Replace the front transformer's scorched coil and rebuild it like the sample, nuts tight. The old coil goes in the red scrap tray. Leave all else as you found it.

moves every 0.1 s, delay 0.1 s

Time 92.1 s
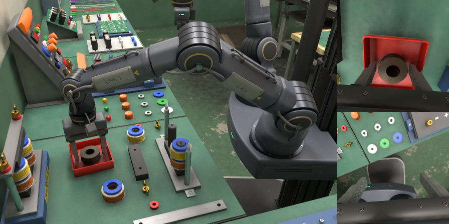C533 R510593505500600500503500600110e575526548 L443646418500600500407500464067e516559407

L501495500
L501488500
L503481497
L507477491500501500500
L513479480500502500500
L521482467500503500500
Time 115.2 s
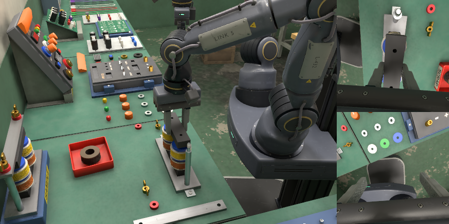C533 R510593504500600500503500600110e575526548 L505621415500600500404500473034e572527396

L501500500
hold
hold
L501500500500500500516
hold
hold
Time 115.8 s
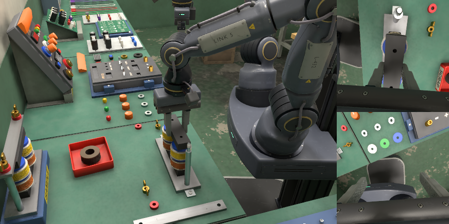C533 R510593505500600500503500600110e575526548 L505621415500600500404500473034e572527396

hold
hold
hold
L501496500
L501489500
L500479498500502501500
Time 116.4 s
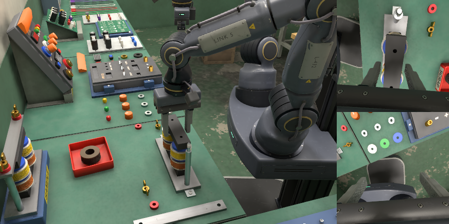C533 R510593505500600500503500600110e575526548 L505620414500600500404500473050e573527396

L500470494500506500500
L499469485500515500500
L497477472500527500500
L496490460500536500494
L495502453500543500500
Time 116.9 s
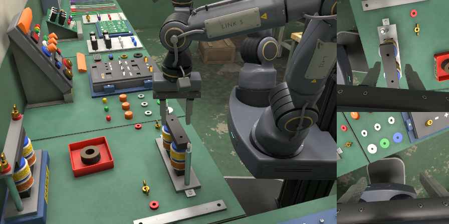C533 R510593505500600500503500600110e575526548 L503608403500600501400500510050e578527395

L495511451499546500500
L495517450499547500500
L495520451500545500500
L495523453500544500500
L496526459500540501500
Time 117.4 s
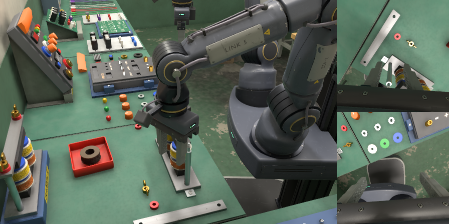C533 R510593504500600500503500600110e575526548 L501617377501600501439500579044e571529393

L497529465499534501500
L498528474499525501500
L499521487499513500500
L500512496500505500500
hold
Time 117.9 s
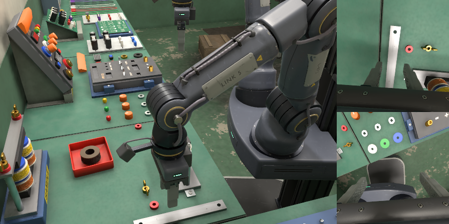C533 R510593504500600500503500600110e575526548 L499630366500600501472500596044e563532389

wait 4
L500499501
hold
hold
L501499501
hold
L502500501
L504505501
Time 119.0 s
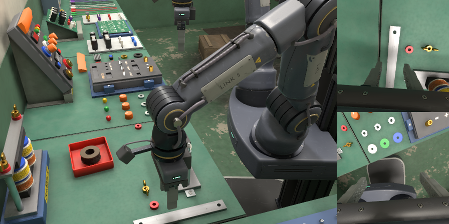C533 R510593504500600500503500600110e575526548 L499630366500600501472499596044e563532389

L508512502
L513521504
L516527505
L515528504
L512527503
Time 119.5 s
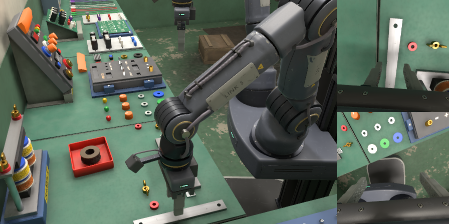C533 R510593504500600500503500600110e575526548 L504640368500600501472499596044e562533388

L507520502
L503513501
hold
L500501501
hold
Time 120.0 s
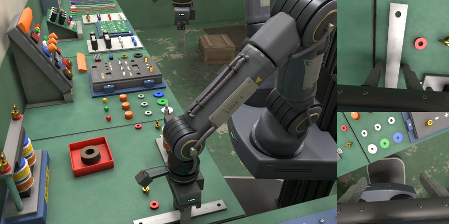C533 R510593504500600500503500600110e575526548 L507648368500600501472499596044e560534387

L500499501500500500460
L501499500500500500460
L501499500500500500460
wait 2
L501499501499500500467
hold
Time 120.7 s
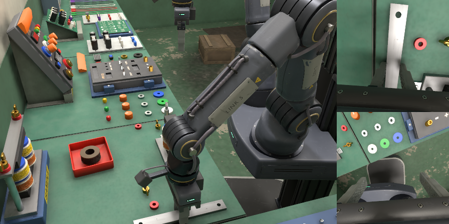C533 R510593504500600500503500600110e575526548 L507648368500600501472500596028e559534387

hold
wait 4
L501500499
hold
hold
hold
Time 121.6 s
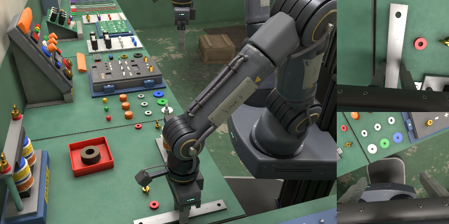C533 R510593504500600500503500600110e575526548 L507648368500600500472500596028e559534387

L501493500
L501484500
L500469502
L500458503500498501500
L501451506500495501500
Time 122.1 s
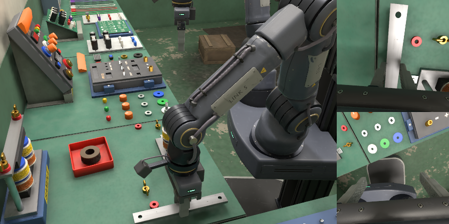C533 R510593504500600500503500600110e575526548 L507637368500600500471500596028e566531390

L501447509500492500500
L500449514501487499500
L500452519501481500500
L500457528500474500500
L500463536500466500500
